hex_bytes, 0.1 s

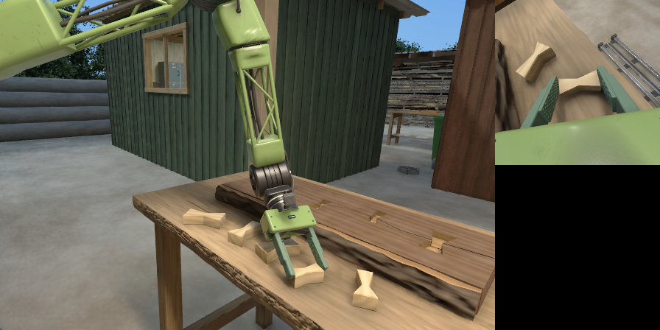R 133 354 534, 29 59 -76, -93 0 -36, 66. Base. Camera 1245, 1 25 97, 100 -3 0

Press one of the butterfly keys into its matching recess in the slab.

8417E7795800800800746800800800
